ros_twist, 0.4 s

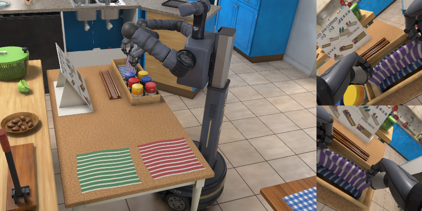R 562 -150 117, -5 6 -100, 72 70 1, 0, tips 15 43 123, 21 55 125, 4 53 124, -12 50 122, -27 51 109. L 445 -13 116, 5 -6 -100, -81 -59 -1, 0, tips 16 -46 121, 21 -58 126, 4 -55 124, -13 -51 122, -28 -53 109. Base. Camera -381 1821 1035, 29 -80 -52, -93 -36 5

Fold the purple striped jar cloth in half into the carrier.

right_twist: {linear: {x: 0.036, y: 0.030, z: -0.050}, angular: {x: 0.00, y: 0.00, z: 0.00}}
right_gripper: {position: 0.000}
right_thumb: {thumb_x: 0.000, thumb_y: 0.000, thumb_z: 0.000}
right_index: {index_x: 0.000, index_y: 0.000, index_z: 0.000}
right_middle: {middle_x: 0.000, middle_y: 0.000, middle_z: 0.000}
right_ring: {ring_x: 0.000, ring_y: 0.000, ring_z: 0.000}
right_little: {little_x: 0.000, little_y: 0.000, little_z: 0.000}
left_twist: {linear: {x: 0.035, y: 0.030, z: -0.051}, angular: {x: 0.00, y: 0.00, z: 0.00}}
left_gripper: {position: 0.000}
left_thumb: {thumb_x: 0.000, thumb_y: 0.000, thumb_z: 0.000}
left_index: {index_x: 0.000, index_y: 0.000, index_z: 0.000}
left_middle: {middle_x: 0.000, middle_y: 0.000, middle_z: 0.000}
left_ring: {ring_x: 0.000, ring_y: 0.000, ring_z: 0.000}
left_little: {little_x: 0.000, little_y: 0.000, little_z: 0.000}
cmd_vel: {linear: {x: 0.000, y: 0.000}, angular: {z: 0.000}}
